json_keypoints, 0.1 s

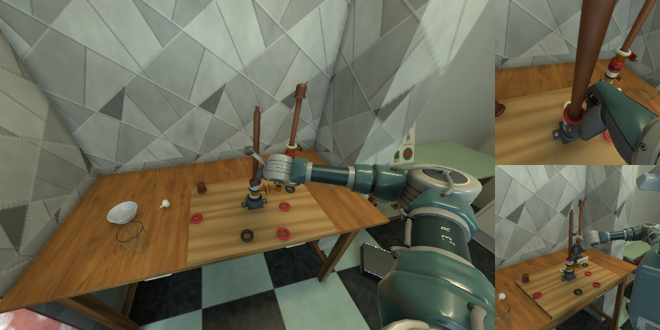R 587 -288 163, 36 31 -88, 66 -75 0, 30, tips 16 15 124, 15 75 126, 6 45 63, -10 43 56, -22 42 51. Base. Head -25 35. Camera 133 -42 609, 74 -34 -58, -42 -91 0
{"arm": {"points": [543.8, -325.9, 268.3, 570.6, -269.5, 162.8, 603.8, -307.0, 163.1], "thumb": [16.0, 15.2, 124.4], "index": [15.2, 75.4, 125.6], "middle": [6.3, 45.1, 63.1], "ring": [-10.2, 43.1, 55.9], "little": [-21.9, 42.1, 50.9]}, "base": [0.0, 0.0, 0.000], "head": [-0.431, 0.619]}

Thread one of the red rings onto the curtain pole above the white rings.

{"arm": {"points": [543.9, -325.8, 267.4, 569.6, -268.1, 161.9, 605.0, -308.1, 162.2], "thumb": [15.8, 12.4, 124.5], "index": [15.1, 77.7, 125.7], "ring": [-10.3, 43.3, 55.7], "little": [-21.5, 42.1, 50.8]}, "base": [0.0, -0.1, 0.000]}
